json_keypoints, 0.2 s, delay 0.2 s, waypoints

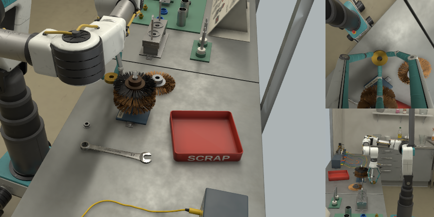R 339 123 41, 0 0 -100, 91 41 0, 44, tips 0 -28 199, 24 15 199, -25 15 199. Base. Camera 764 -742 767, -19 72 -67, 95 32 7
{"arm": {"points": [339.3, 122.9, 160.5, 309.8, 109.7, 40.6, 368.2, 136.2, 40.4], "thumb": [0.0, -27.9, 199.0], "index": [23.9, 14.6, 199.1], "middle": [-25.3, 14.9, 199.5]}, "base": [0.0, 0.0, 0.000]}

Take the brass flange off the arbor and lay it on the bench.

{"arm": {"points": [341.8, 120.4, 136.2, 319.2, 111.2, 16.2, 364.1, 131.1, 16.2], "thumb": [0.0, -13.2, 195.3], "index": [7.9, 4.6, 194.6], "middle": [-8.1, 2.3, 193.6]}, "base": [0.9, 0.0, 0.000]}
